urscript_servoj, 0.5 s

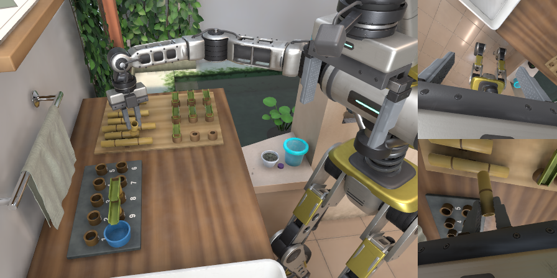R joints 89 60 -88 51 -85 91 85, 501 -511 121, 1 11 -99, -100 6 -1, 22. L joints 159 12 -133 68 -24 105 -143, 389 109 480, 0 0 -100, 0 -100 0, 110. Torso joints 392. Base. Camera 737 333 748, -40 -66 -64, -85 53 -2
servoj([1.5603, 1.0471, -1.5383, 0.8974, -1.4832, 1.5893, 1.4859]) # right
rq_move(203) # right
servoj([2.7829, 0.2062, -2.3182, 1.1797, -0.4137, 1.8315, -2.4892]) # left
rq_move(0) # left
set_torso([0.392])
set_base([0.000, 0.000, 0.0000])

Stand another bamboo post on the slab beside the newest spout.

servoj([1.5141, 0.9835, -1.4418, 0.8411, -1.3053, 1.5323, 1.7864]) # right
rq_move(232) # right
set_base([0.000, 0.000, -0.0004])
